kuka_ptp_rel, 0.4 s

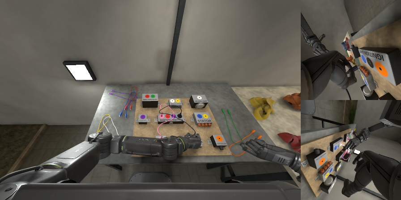R joints -58 33 58 117 -54 71 30, 272 -428 169, 87 7 -49, -8 100 0, 31, tips 12 9 91, 13 70 91, 5 36 62, -8 34 55, -18 32 50. L joints 37 6 -92 105 -8 -38 -25, 330 -235 81, 79 -42 -45, 47 88 1, 0, tips 15 -30 90, 15 -48 92, 5 -38 53, -8 -36 47, -18 -35 43. Torso joints 820. Base. Head 0 50. Camera 128 -3 621, 64 0 -77, 0 -100 0

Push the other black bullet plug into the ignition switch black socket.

R: PTP_REL {A1 -0.03, A2 -0.38, A3 0.04, A4 0.15, A5 -0.21, A6 -0.19, A7 -0.21}
R: GRIP(31.7)
L: PTP_REL {A1 0.01, A2 0.20, A3 -0.07, A4 -0.14, A5 -0.15, A6 0.45, A7 -0.06}
L: GRIP(0.0)
